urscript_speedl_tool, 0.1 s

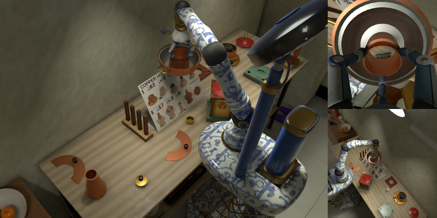R 82 942 1266, -1 100 0, 74 1 68, 80, tips 0 -48 146, 42 25 146, -41 24 146. Base. Camera 1339, 0 73 68, 100 0 0

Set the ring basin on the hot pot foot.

speedl(in_tool([-0.002, 0.049, 0.000, -0.02, -0.02, 0.12]), a=5)
rq_move(138)
set_thumb([0.000, 0.000, 0.000])
set_index([0.000, 0.000, 0.000])
set_middle([0.000, 0.000, 0.000])
set_base([0.000, 0.000, 0.00])
